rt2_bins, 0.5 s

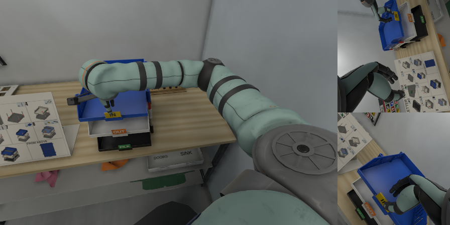R 495 -90 286, -1 6 -100, 96 -28 -2, 24, tips 13 21 104, 18 58 105, 3 58 105. L 508 245 396, 55 44 -71, -53 84 10, 28, tips 13 -19 105, 18 -59 106, 3 -59 105. Base. Head -34 46. Camera 75 -45 670, 55 -39 -73, -56 -83 2

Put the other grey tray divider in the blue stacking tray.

0 144 99 160 102 131 183 176 128 128 128 128 128 128 128 128 128 128 128 128 128 128 128 166 128 128 128 128 128 128 128 128 128 128 128 128 128 128
